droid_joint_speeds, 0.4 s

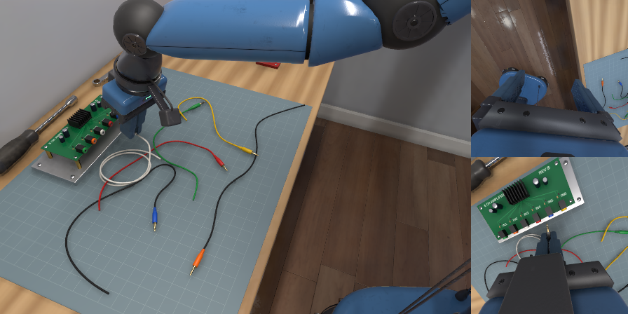R joints 39 34 50 -8 -67 29, 539 -618 46, 15 -28 -95, -91 -42 -2, 7. L joints -29 23 95 1 -108 -139, 526 -38 183, 14 -9 -99, 19 -97 12, 94. Torso joints 765. Camera 625 -123 477, -37 -58 -73, -87 50 5

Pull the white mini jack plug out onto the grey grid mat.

[0.07, 0.35, -0.81, -0.11, 0.21, 0.64, 1.00, 0.00, 0.00, 0.01, 0.00, 0.00, 0.00, 0.00, 0.000]
